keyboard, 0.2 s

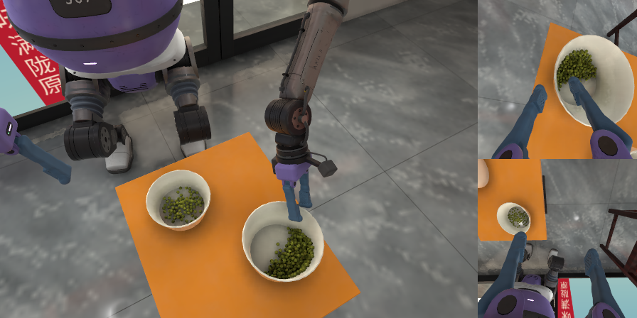R -306 385 213, 0 100 0, -98 0 -21, 100. L 143 621 278, 20 81 -56, -55 -38 -74, 40. Camera 1159, 1 84 55, 100 -1 0

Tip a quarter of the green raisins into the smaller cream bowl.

L> d6 r40 w8 z40
